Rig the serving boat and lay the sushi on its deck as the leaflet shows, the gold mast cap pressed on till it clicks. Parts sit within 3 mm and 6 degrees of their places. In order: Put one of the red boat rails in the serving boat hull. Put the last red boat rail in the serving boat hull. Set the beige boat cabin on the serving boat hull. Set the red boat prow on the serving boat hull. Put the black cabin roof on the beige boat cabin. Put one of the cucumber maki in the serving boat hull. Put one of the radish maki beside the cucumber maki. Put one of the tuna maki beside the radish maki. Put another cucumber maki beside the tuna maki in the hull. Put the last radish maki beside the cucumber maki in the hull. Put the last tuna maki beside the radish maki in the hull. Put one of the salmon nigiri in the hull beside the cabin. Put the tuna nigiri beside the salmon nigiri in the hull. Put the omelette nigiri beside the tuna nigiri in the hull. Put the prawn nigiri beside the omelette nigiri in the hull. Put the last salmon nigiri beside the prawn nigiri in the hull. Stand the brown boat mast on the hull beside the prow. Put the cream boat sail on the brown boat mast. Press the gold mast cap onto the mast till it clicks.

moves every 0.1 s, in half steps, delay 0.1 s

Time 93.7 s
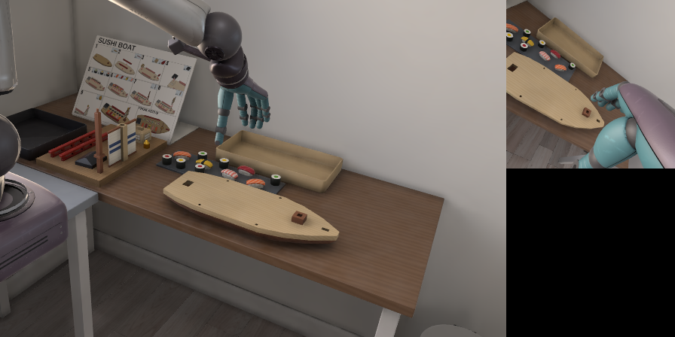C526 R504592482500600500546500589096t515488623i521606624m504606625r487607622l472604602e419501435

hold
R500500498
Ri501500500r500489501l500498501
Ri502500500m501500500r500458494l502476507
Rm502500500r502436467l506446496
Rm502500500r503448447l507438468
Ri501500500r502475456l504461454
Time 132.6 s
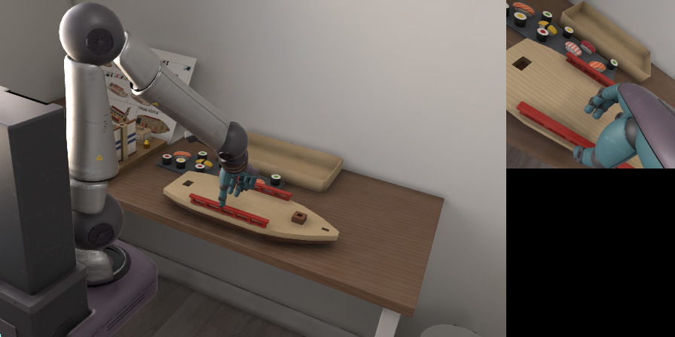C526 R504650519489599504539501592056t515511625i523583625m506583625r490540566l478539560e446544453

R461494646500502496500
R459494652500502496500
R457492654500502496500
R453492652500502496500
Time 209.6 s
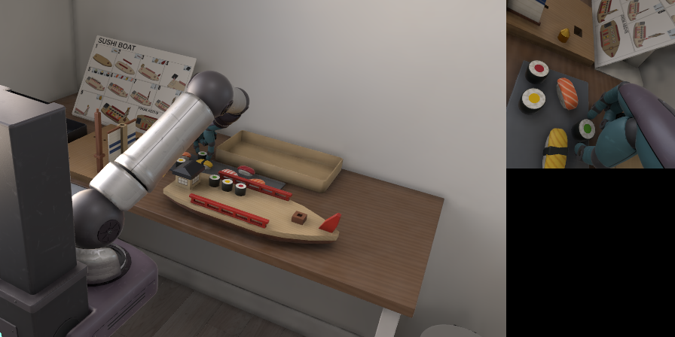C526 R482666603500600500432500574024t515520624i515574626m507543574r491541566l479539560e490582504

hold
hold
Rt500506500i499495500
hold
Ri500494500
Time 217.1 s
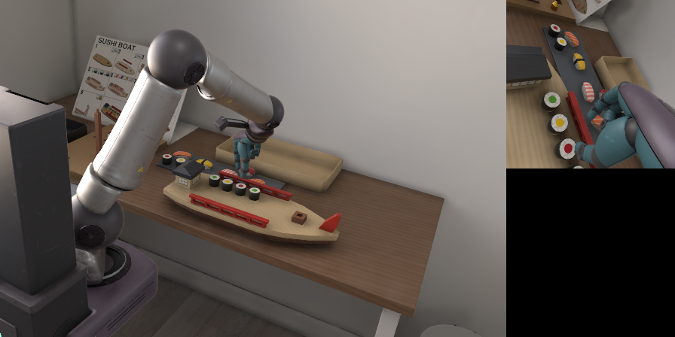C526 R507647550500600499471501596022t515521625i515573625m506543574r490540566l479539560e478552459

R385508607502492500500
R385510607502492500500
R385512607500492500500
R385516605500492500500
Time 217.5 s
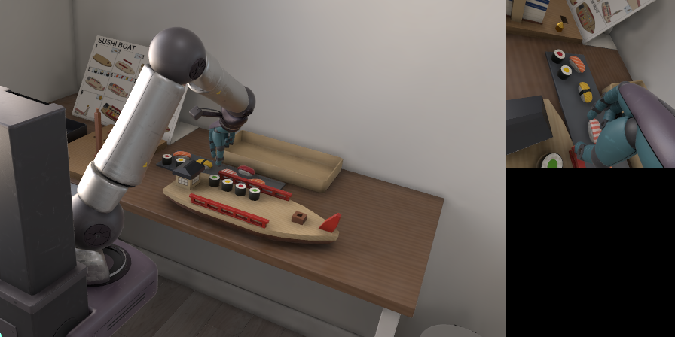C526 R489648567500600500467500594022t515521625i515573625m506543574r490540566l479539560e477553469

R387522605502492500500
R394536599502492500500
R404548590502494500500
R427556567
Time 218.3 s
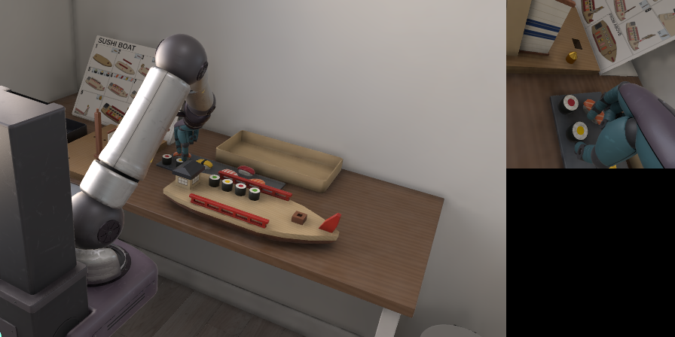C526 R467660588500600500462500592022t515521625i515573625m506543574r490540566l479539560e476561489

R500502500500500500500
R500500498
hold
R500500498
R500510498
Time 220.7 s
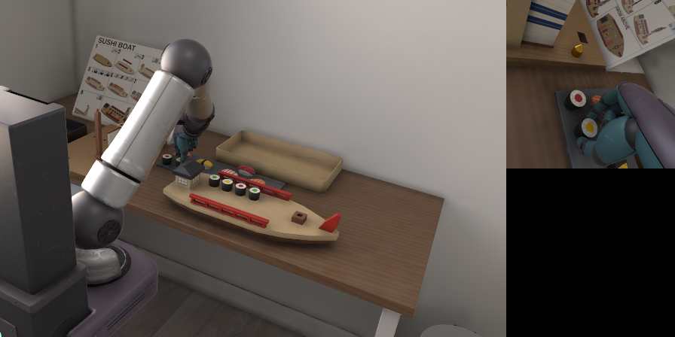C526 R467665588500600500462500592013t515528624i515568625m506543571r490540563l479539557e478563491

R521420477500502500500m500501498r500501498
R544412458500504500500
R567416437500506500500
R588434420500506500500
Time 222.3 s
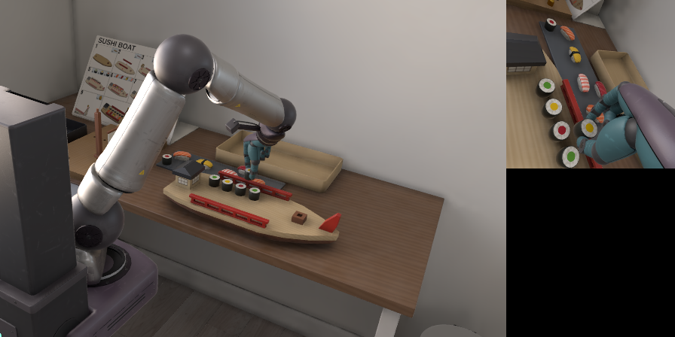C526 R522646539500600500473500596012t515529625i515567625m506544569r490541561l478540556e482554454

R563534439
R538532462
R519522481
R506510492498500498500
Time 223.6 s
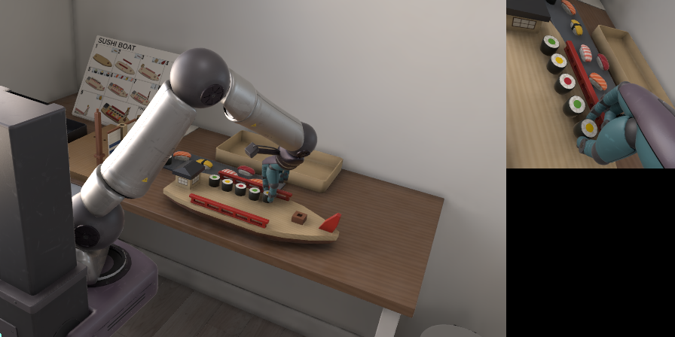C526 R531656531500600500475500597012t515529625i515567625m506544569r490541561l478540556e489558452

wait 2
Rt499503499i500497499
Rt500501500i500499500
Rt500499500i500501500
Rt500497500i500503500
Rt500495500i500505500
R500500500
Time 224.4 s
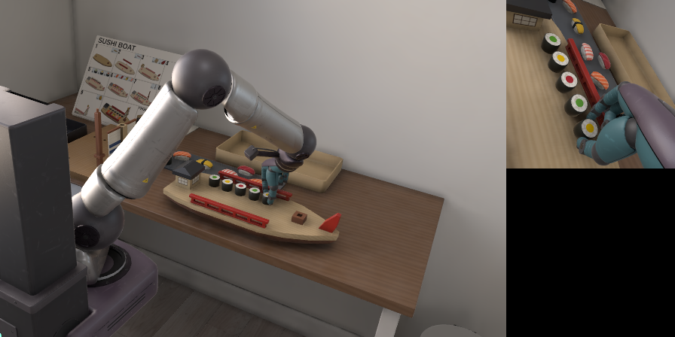C526 R530657531500600500475500597015t515527625i515569625m506544569r490541561l478540556e489558452

Rt500495500i500501500m500500502r500500502l500500501
Rl500500502
Ri500499500m500499504
R498498498r500500502l500500502
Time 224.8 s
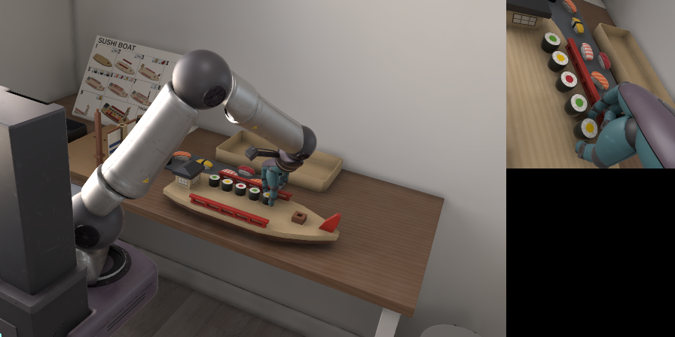C526 R531657531500600500475500597021t515522625i515572625m506544570r490541563l478540557e489558452

Ri500501500m500500502r500500502
Rm500500502r500500502
hold
Rm500500501r500499501l501499501
Ri500499500r500499501
R498496498
R498484498
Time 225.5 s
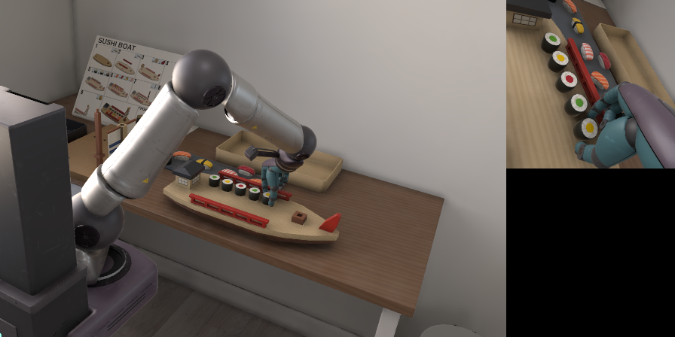C526 R531657531500600500475500597022t515521625i515573625m506543574r490540566l479539559e489558452

R498468500
R488448507
R473436521
R444444544500498500500
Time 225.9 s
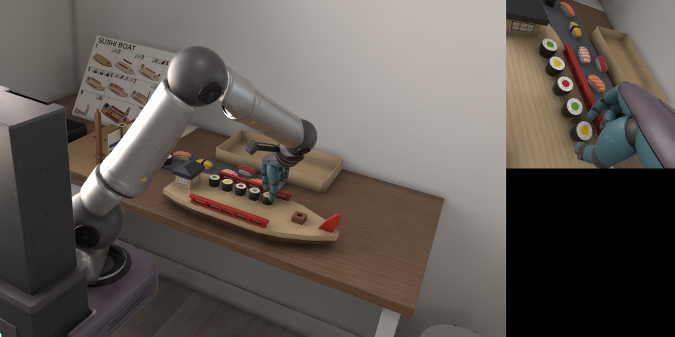C526 R529651532500600500475500597021t515521625i515572625m506543574r490540566l479539559e486556452

R417460568500496500500
R396482583500494500500
R386496593502494500500
R382504595502494500500
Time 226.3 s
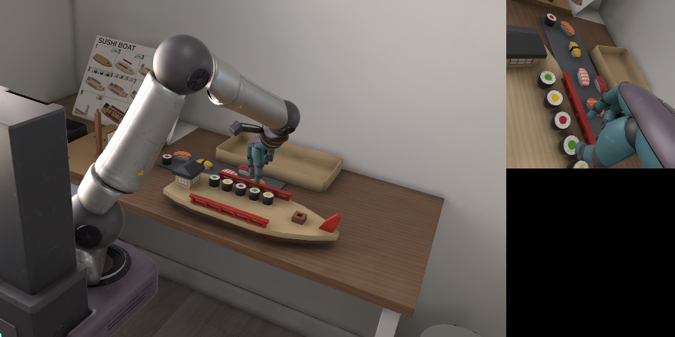C526 R516646543500600500473500596021t515521625i515572625m506543574r490540566l479539559e480553456

R380506597502494500500
R380506597500494500500
R380506597500492500500
R380508595
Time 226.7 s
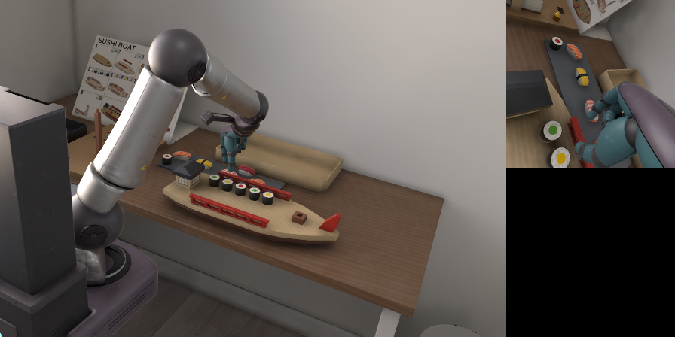C526 R497647558500600500469500595021t515521625i515572625m506543574r490540566l479539559e477552463

R380508595502494500500
R380508595502494500500
R382508597502494500500
R382512597502494500500
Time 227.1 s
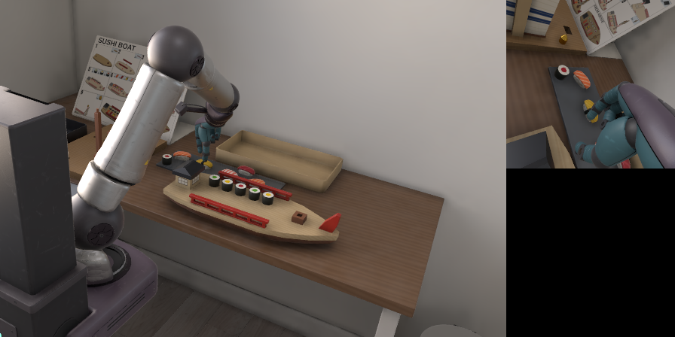C526 R479649573500600500466500594021t515521625i515572625m506543574r490540566l479539559e475554473

R384520595500494500500
R390534589502494500500
R400548580500494500500
R425556559
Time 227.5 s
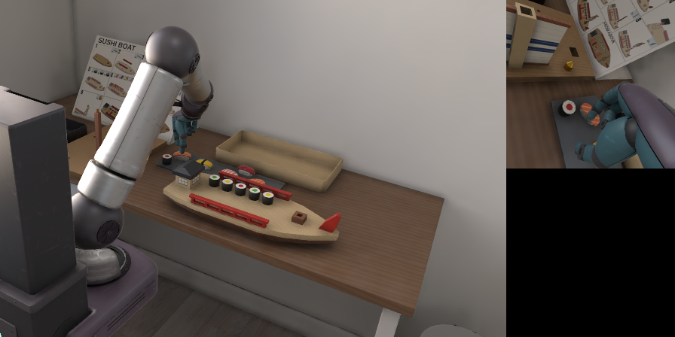C526 R462654587500600500463500593021t515521625i515572625m506543574r490540566l479539559e472558487

R450554538
R475538517502498500500
hold
hold
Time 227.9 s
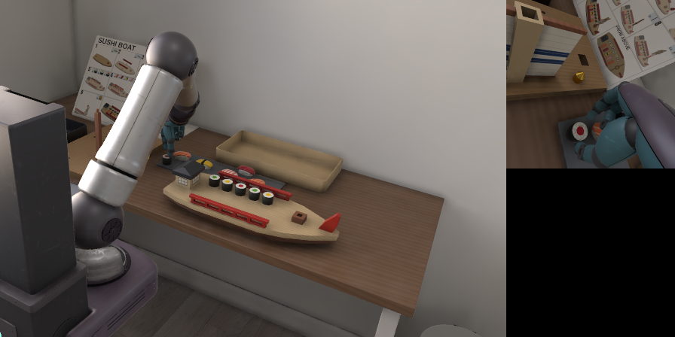C526 R456661592500600500462500592021t515521625i515572625m506543574r490540566l479539559e471561493

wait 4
R502498498
hold
hold
R502510496t500498500i499501500
R502520496
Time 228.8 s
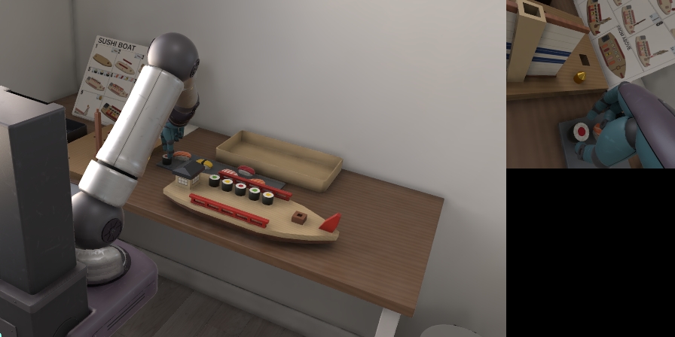C526 R456661592500600500462500592021t515521625i515572625m506543574r490540566l479539559e472562494

R500528496i500501500
R500528498
hold
hold
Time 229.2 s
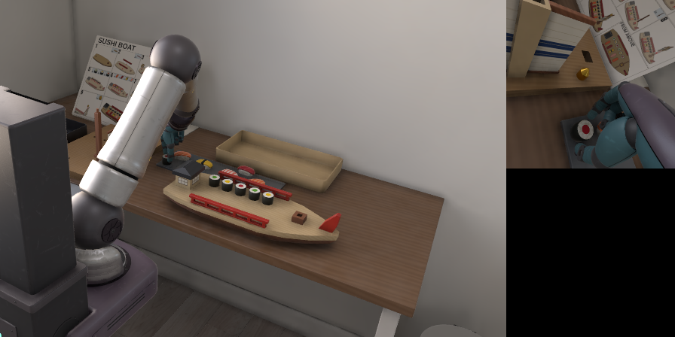C526 R456665592500600500462500592024t514520625i515573625m506543574r490540566l479539559e473563495

hold
R500500498
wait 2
Rt501506500i500496500
hold
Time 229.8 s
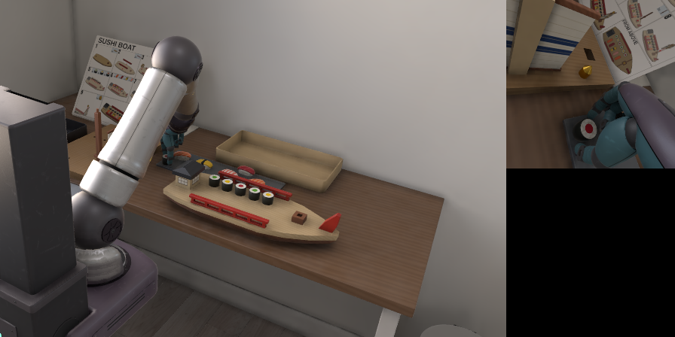C526 R456666592500600500462500592024t514520625i515573625m506543574r490540566l479539559e473564496

Ri500495500
Rt500505500i500495500
Rt500504500i500495500
Rt500501500i500498500
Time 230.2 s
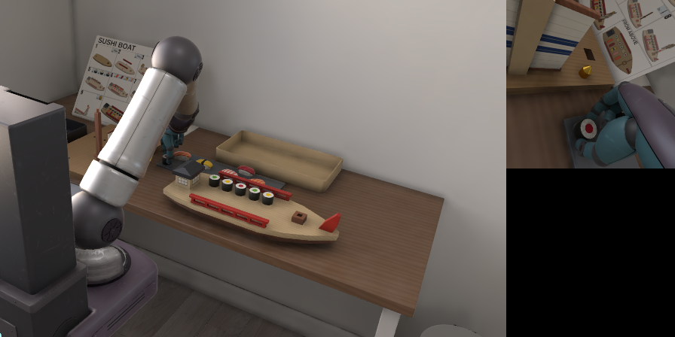C526 R456666592500600500462500592014t515526625i515568626m506543574r490540566l479539559e473564496

Rt500503499i500496499m500500499r500500499l500500499
Rt500504499m500500497r500500497l500500498
R502488498t500506499i500495499l500500497
R502472498m500500497r500500497
R510446490m500500497r500501498l500501498
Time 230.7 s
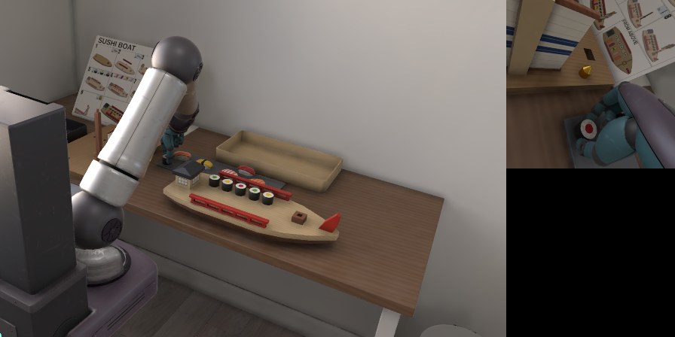C526 R456665592500600500462500592013t515527624i515567625m506543571r490540563l479539557e473563495

R523422481500502500500r500501498
R546410462500504500500
R571414443
R589432426500504500500e504462420
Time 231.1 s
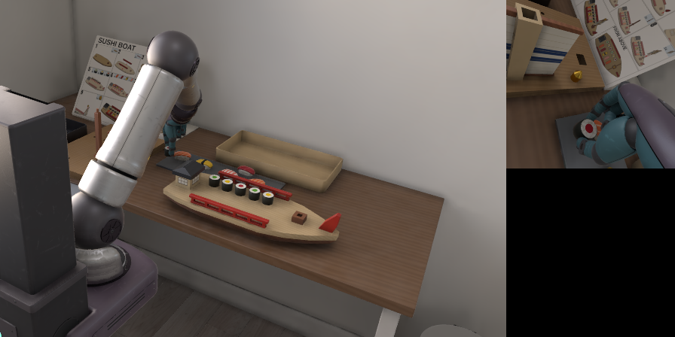C526 R460654589500600500463500593012t515528624i515567625m506543569r490541561l478540556e472558487

R604452415500504500500
R610470409500506500500
R614484407500506500500
R614490407500506500500
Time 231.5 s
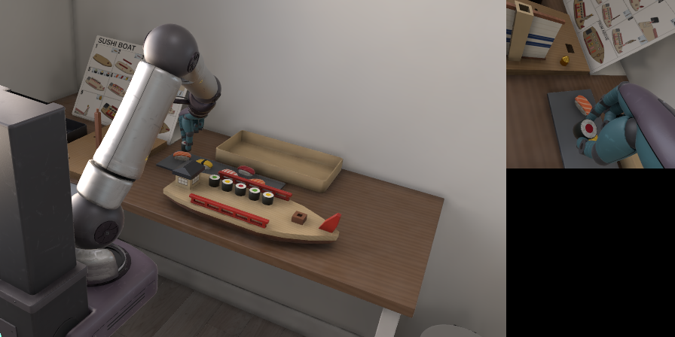C526 R475647577500600501465500594012t515528624i515567625m506543569r490541561l478540556e473553474

R614496407
R614496407500506500500
R614496405
R614496405498506500500
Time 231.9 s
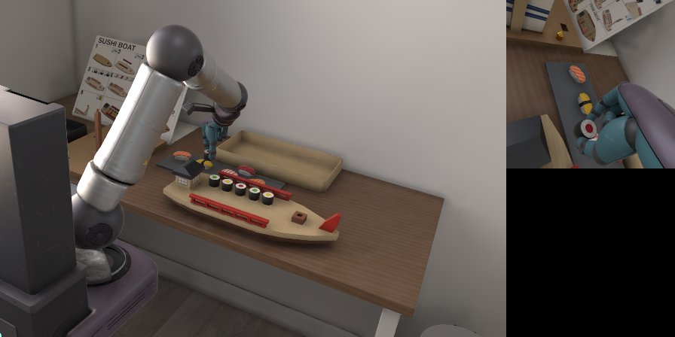C526 R493646563500600501468499595012t515528624i515567625m506543569r490541561l478540556e477552465

R614496407498506500500
R616496407
R616498407500506500500
R616498405
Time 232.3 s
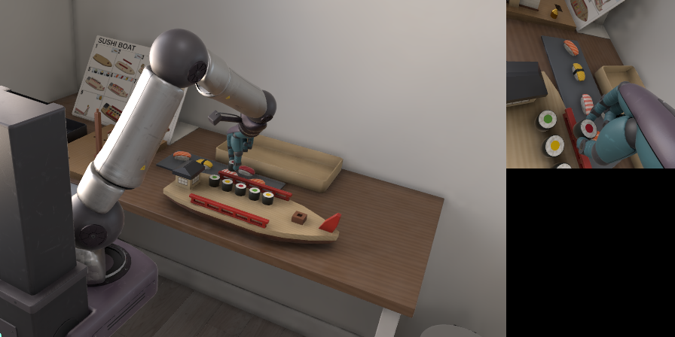C526 R511646549500600500471500596012t515528624i515567625m506543569r490541561l478540556e480553458

R614498405500506500500
R612504409500506500500
R606512413
R589524426500504500500
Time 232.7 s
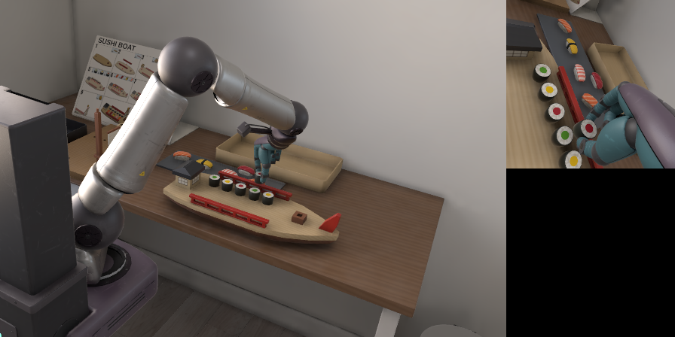C526 R529646535500600500473500596012t515528624i515567625m506543569r490541561l478540556e485555453

R565532445
R540532466
R517522483
hold
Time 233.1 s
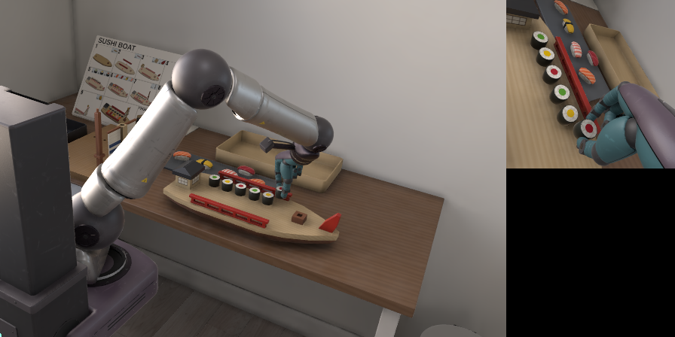C526 R539651527500600501475499597012t515528624i515567625m506543569r490541561l478540556e490558451

hold
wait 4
R496498500
hold
hold
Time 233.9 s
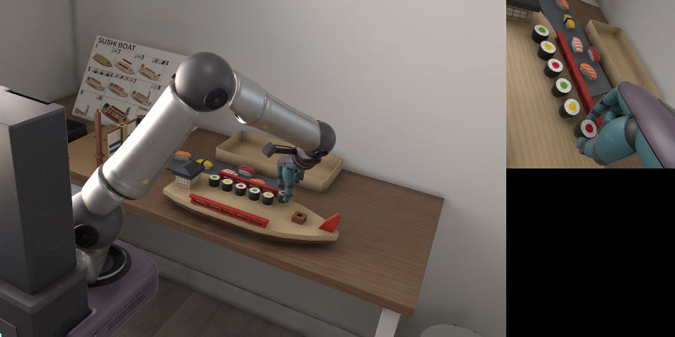C526 R540652527500600500475500597012t515528624i515567625m506543569r490541561l478540556e490558451

hold
hold
R498512498
R498526498
R498532498
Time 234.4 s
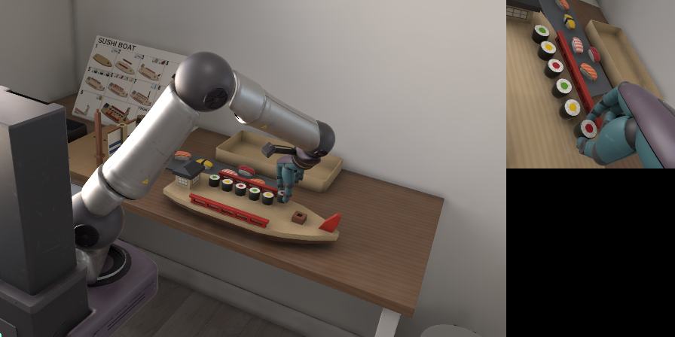C526 R539653527500600500475500597012t515528624i515567625m506543569r490541561l478540556e491559451

R498526498
R498516500
hold
hold
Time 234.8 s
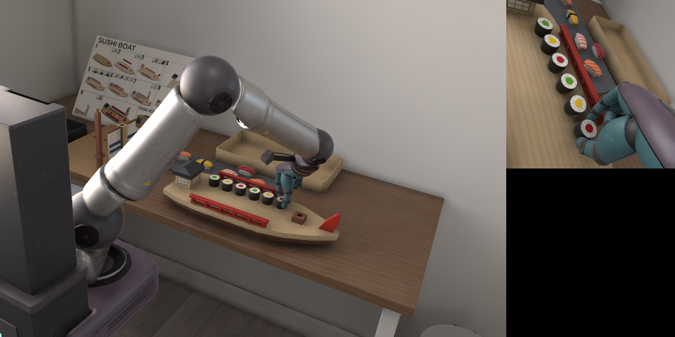C526 R539657527500600500475500597012t515528624i515567625m506543569r490541561l478540556e493560451

hold
Rt500503499i500497499
Rt500501500i500499500
Rt500499500i500501500
Rt500497500i500504500
Rt500495500i500505500
Rt500494500i500505500m500500502r500500502l500500502
Rt500496500i500502500l500499503
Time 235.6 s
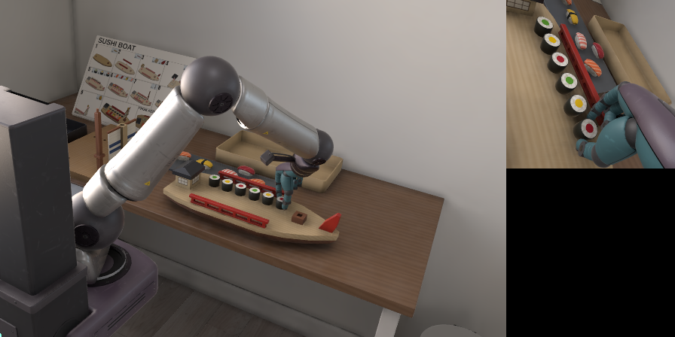C526 R539657527500600500475500597019t515523624i515571625m506543569r490541561l478540556e493560451

Rm500500504r500499503l501499503
Rm500500504r500500502
Rm500500502r500500502
Rm500501502r500500502l500500501
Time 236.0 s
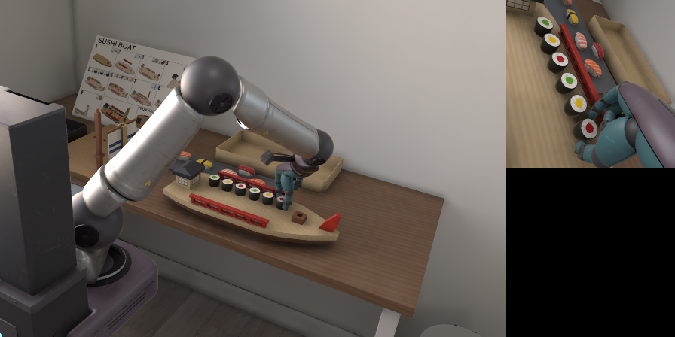C526 R539657527500600500475500597021t515521624i515572625m506543574r490540566l479539559e493560451

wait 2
R498484498
R498470500
R496450508498502502500
R491442524494504506500
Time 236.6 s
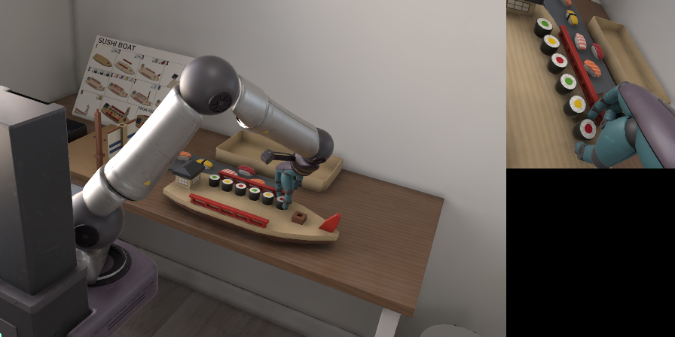C526 R539654527500600500475500597022t515521624i515572625m506544574r490540566l479539560e491559451

R481448557487506511500
R472464591483508515500
R465484619481508519500
R460500630479510521500
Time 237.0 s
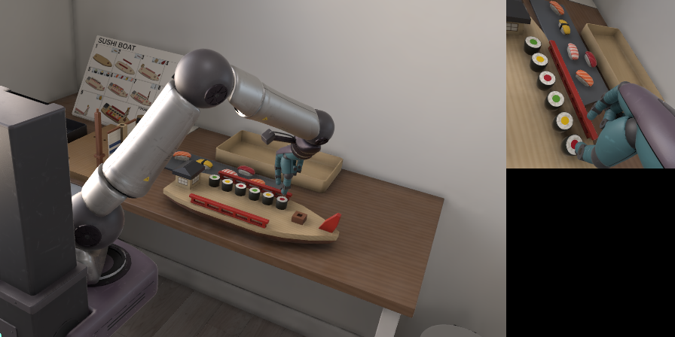C526 R537647536494600494478504597022t515521624i515572625m506544574r490540566l479539560e491559459

R458514634479510523500
R458524632477510523500
R461540622479510523500
R467554607481508521500
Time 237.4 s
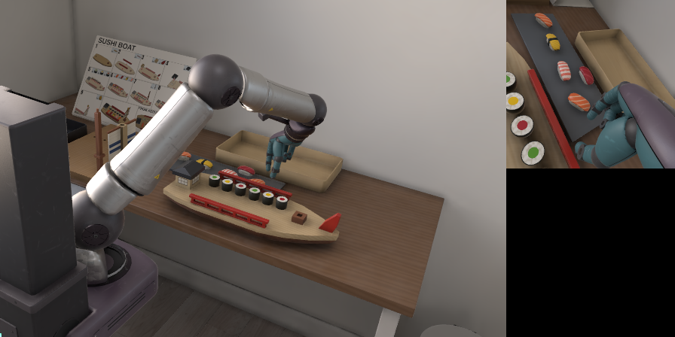C526 R530649556481597483482513597022t515521624i515572625m506544574r490540566l479539560e496568476

R475562575485506515500
R484558545492504510500
R491540522
hold
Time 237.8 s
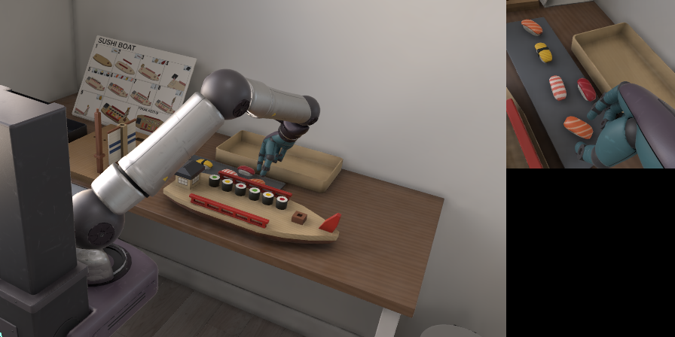C526 R526658567473593476483520597022t515521624i515572625m506544574r490540566l479539560e499576486

hold
hold
hold
R500514498
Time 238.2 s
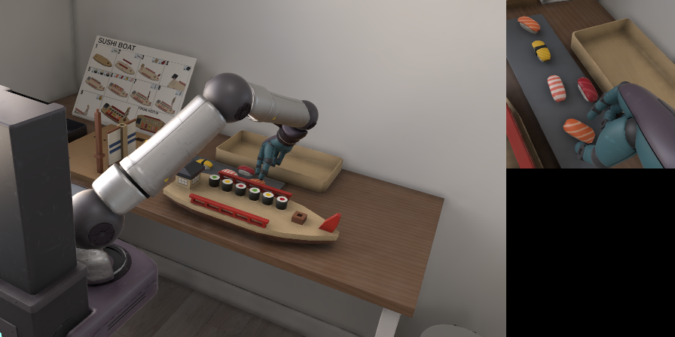C526 R526660568472593476484520597022t515521624i515572625m506544574r490540566l479539560e500577486

R500528498
R500538498
R498536498
R498526498
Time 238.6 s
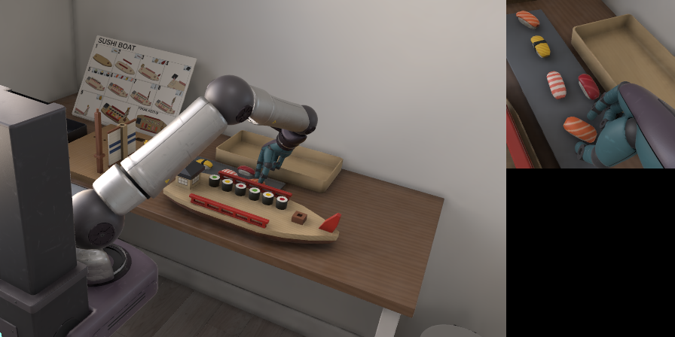C526 R526664568472593476484520597022t515521624i515572625m506544574r490540566l479539560e501579487

hold
hold
hold
hold
Rt500505500i500495500
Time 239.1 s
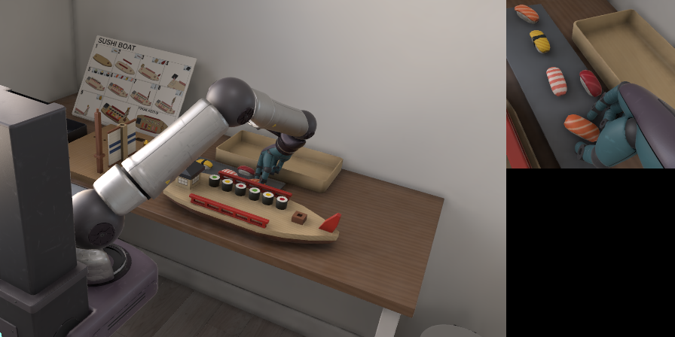C526 R526666568472593476484520597022t515521624i515572625m506544574r490540566l479539560e501579487

hold
Rt500505500i500495500
Rt500505500i500495500
Rt500504500i500495500
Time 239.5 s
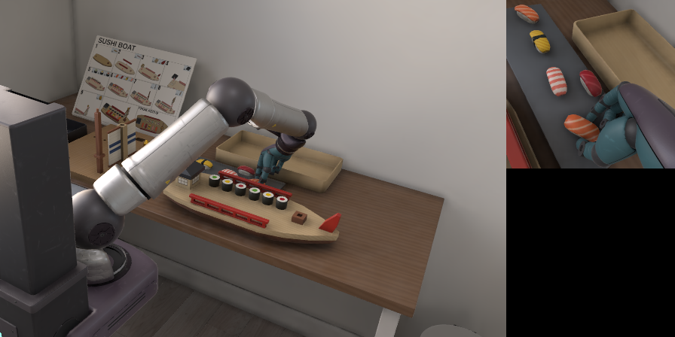C526 R526666568472593476484520597013t515527624i515567625m506544574r490540566l479539560e501579487

Rt500504500i500495500
Rt500502499i500497499
Rt500504499i500496499m500500498r500500498l500500498
R500496498t501506499i501494499m500500497r500500497
R500480498l501500497
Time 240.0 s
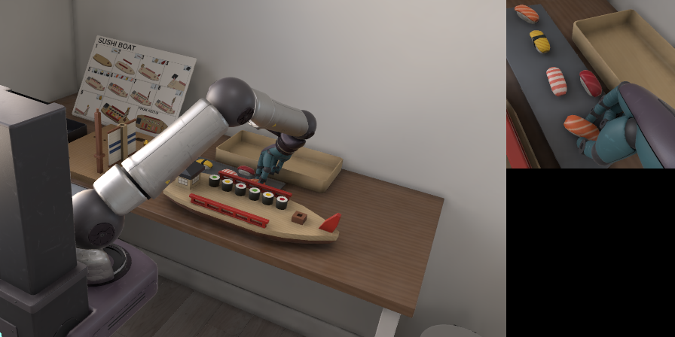C526 R526666568472593476484520597011t515528624i515565625m506544573r490540565l479539559e501579487

R498462498500502500500m500500497r500500497
R496448496500508500500
R492444492500516500500t500505499m500500497r499501498l500501498
R489448485500528500500
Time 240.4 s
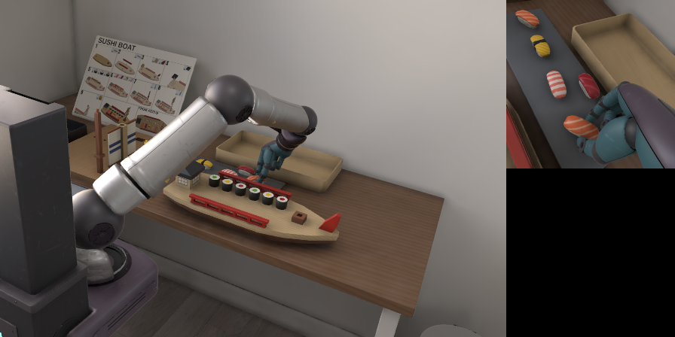C526 R526661568472593477485520597010t515529625i516564626m506544570r491540562l479539556e499576486

R485454481500538500500
R481458477500546500500
R479464475500548500500
R475468471500550500500
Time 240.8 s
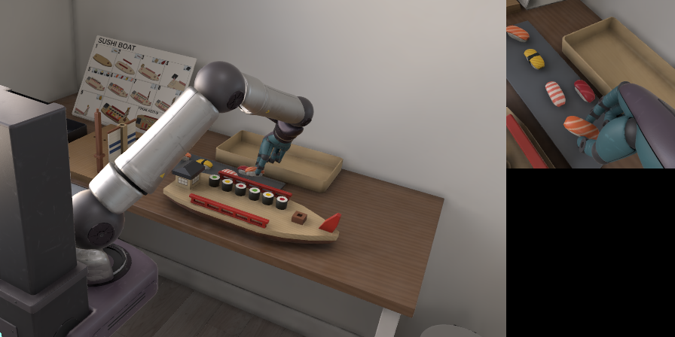C526 R523654565468593483505520598009t515529625i516564626m506544568r490541561l479540555e492567480

R473472469500550500500
R471474467500550500500
R469478467500550500500
R470482465500550500500
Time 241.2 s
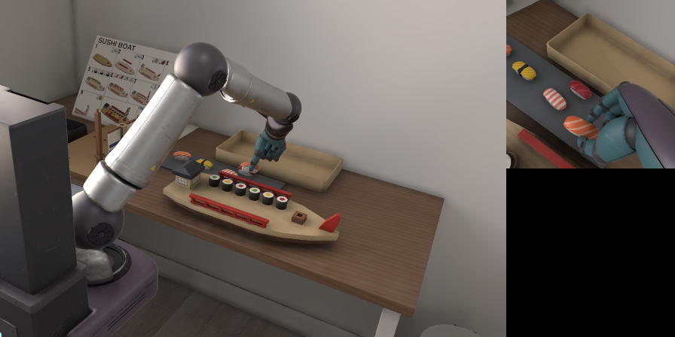C526 R519650561464593492530520593009t515529625i516563626m506544568r490541561l479540555e483558475

R468484465500550500500
R468486465500550500500
R466488464500550500500
R466490462500550500500
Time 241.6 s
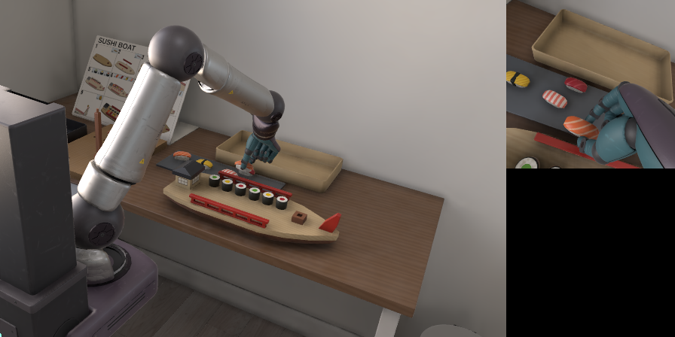C526 R514648556463593502554520582009t515530625i516563626m506544568r490541561l479540555e471551470

R464492462500550500500
R466494464500550500500
R466496464500550500500
R466496464500550500500
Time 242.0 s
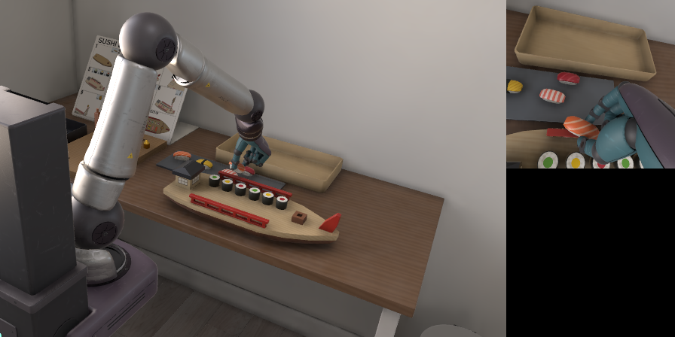C526 R509647551465593511574520564009t515530625i516563626m506544568r490541561l479540555e460547467

R464496462500550500500
R464496462500550500500
R464496462500550500500
R464498464500550500500
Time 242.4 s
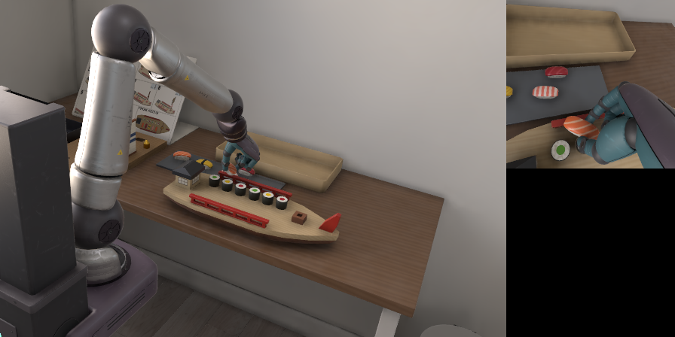C526 R504647546469593520588520543009t515530625i516563626m506544568r490541561l479540555e450545463

R464498464500550500500
R464498464500550500500
R466498464500550500500
R466500464500552500500
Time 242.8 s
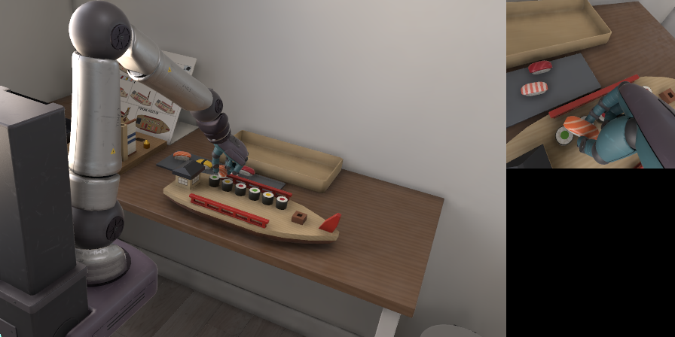C526 R498646541476593527596520518009t515530625i516563626m506544568r490541561l479540555e444544457

R466502464500552500500
R465504466500552500500
R465506466500552500500
R467510467500550500500
